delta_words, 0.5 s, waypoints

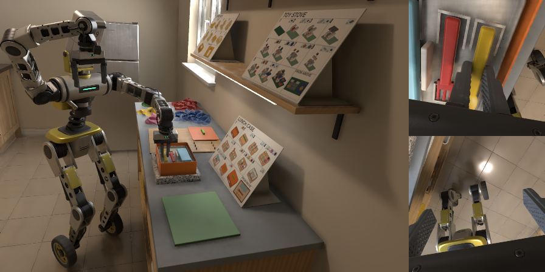R -431 245 1105, 0 100 0, -57 0 -82, 110. L -150 605 1241, -2 100 7, -97 0 -26, 14. Base. Camera 697, 3 37 93, 100 -7 0

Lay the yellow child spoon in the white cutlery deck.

R right 1 away 1 L down 10 tipnear 4 tipright 1 close 3 B500500500
